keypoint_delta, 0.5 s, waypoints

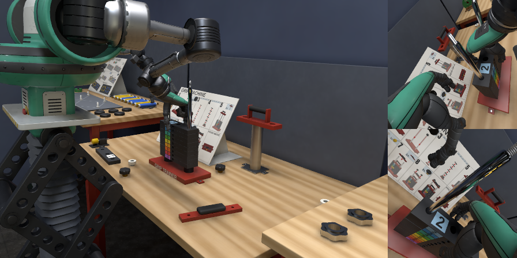R -56 301 1202, 11 99 -6, 79 -5 61, 67, tips 15 7 124, 24 89 126, 6 88 126, -10 40 61, -22 40 55. L -127 234 1345, 0 100 -1, -99 0 14, 65, tips 15 -7 125, 24 -87 125, 7 -86 126, -10 -40 66, -21 -39 60. Base. Camera 483, 0 25 97, 100 -2 0

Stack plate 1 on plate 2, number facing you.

R493481501503501506496501500t500500500i500498500m500498499r500500504l500499504 L500500500496500501505500499t500500500i499499500m500499500r500500499l500500500 B500500500
